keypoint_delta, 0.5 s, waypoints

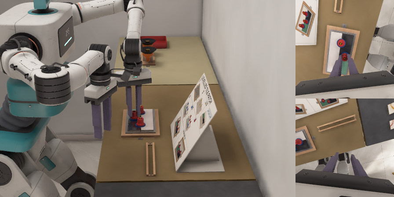R -153 711 1433, 0 100 0, -41 0 -91, 51. L -60 774 1714, 0 100 0, -95 0 -32, 21. Base. Camera 822, 0 39 92, 100 1 0

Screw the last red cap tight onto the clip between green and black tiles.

R500499500500501500499501501 L500499500487501504515501496 B499500500
